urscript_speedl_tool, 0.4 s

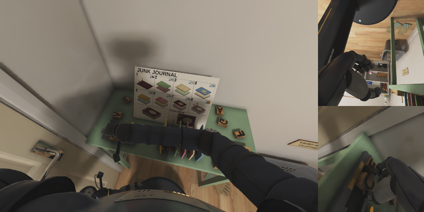R -214 626 281, 9 92 38, -98 1 22, 18, tips 15 24 124, 15 70 125, 6 45 63, -11 43 55, -22 42 51. L -79 692 28, 94 -5 33, -21 -86 46, 50, tips 15 -14 124, 21 -79 125, 4 -79 125, -12 -80 122, -27 -82 109. Base. Head 5 54. Camera 663, 0 81 59, 100 0 0

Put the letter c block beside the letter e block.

speedl(in_tool([0.011, 0.000, 0.013, 0.01, -0.02, 0.00]), a=5) # right
rq_move(249) # right
set_thumb([0.000, 0.000, 0.000]) # right
set_index([0.000, 0.000, 0.000]) # right
set_middle([0.000, 0.000, 0.000]) # right
set_ring([0.000, 0.000, 0.000]) # right
set_little([0.000, 0.000, 0.000]) # right
speedl(in_tool([0.000, 0.000, 0.000, 0.00, 0.00, 0.00]), a=5) # left
rq_move(122) # left
set_thumb([0.000, 0.000, 0.000]) # left
set_index([0.000, 0.000, 0.000]) # left
set_middle([0.000, 0.000, 0.000]) # left
set_ring([0.000, 0.000, 0.000]) # left
set_little([0.000, 0.000, 0.000]) # left
set_base([0.000, 0.000, 0.000])
set_head([0.00, 0.00])
